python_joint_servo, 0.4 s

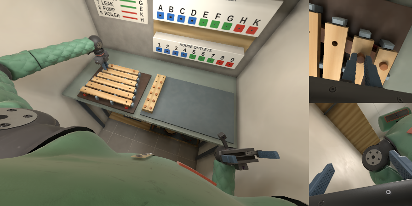R joints -33 4 0 133 0 91 21, 270 -245 1220, -19 5 98, -39 91 -12, 110. L joints 43 68 -59 89 74 -76 -73, 716 625 943, 0 0 -100, 100 -1 0, 16. Torso joints 886. Base. Camera 121 27 1630, 50 16 -85, 31 -95 0
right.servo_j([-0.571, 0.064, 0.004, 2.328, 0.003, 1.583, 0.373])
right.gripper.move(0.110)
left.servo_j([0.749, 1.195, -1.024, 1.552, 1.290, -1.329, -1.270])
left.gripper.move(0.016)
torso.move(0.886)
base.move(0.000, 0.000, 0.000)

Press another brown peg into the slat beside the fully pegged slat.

right.servo_j([-0.568, 0.063, 0.002, 2.327, 0.001, 1.579, 0.373])
left.servo_j([0.733, 1.176, -1.030, 1.525, 1.278, -1.305, -1.278])
left.gripper.move(0.000)
